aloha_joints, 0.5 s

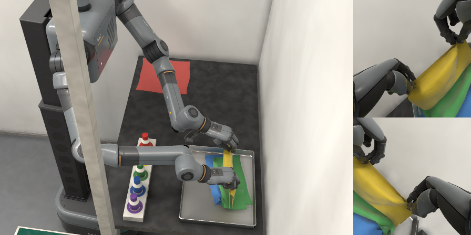R joints 15 38 -23 84 37 -25 1, 679 -297 133, 39 7 -92, 87 31 39, 0, tips 17 39 123, 24 54 125, 6 52 124, -14 43 56. L joints 44 -1 -68 53 -23 -59 89, 649 -119 126, 39 5 -92, -92 2 -39, 0, tips 18 -49 122, 25 -64 123, 6 -58 124, -14 -43 56. Torso joints 795. Base. Camera 650 -1233 1492, -13 66 -74, 98 22 2
[0.772, -0.021, -1.186, 0.923, -0.396, -1.031, 1.555, 0.00, 0.018, -0.049, 0.122, 0.025, -0.064, 0.123, 0.006, -0.058, 0.124, -0.014, -0.043, 0.056, 0.257, 0.666, -0.395, 1.472, 0.643, -0.440, 0.014, 0.00, 0.017, 0.039, 0.123, 0.024, 0.054, 0.125, 0.006, 0.052, 0.124, -0.014, 0.043, 0.056, 0.795, 0.000, 0.000, 0.000]

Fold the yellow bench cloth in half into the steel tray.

[0.700, -0.019, -1.327, 0.931, -0.450, -1.070, 1.703, 0.00, 0.021, -0.070, 0.111, 0.025, -0.057, 0.121, 0.006, -0.046, 0.118, -0.013, -0.042, 0.057, 0.103, 0.652, -0.387, 1.512, 0.599, -0.337, -0.008, 0.00, 0.020, 0.063, 0.112, 0.023, 0.038, 0.118, 0.006, 0.042, 0.118, -0.013, 0.042, 0.056, 0.795, 0.000, 0.000, 0.000]
